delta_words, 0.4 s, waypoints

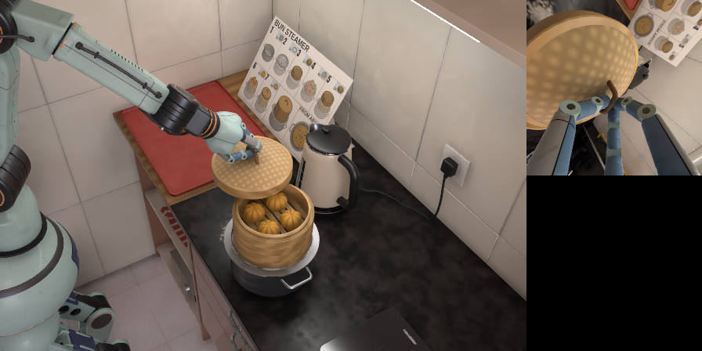R -23 841 945, 59 72 37, 61 -69 38, 3, tips 0 -16 146, 5 3 146, -6 3 146. Base. Camera 1159, 0 70 71, 100 0 0

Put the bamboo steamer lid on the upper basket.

R right 42 near 72 tipaway 2 tipright 4 close 1t500513494i484491489m515492490 B500500500
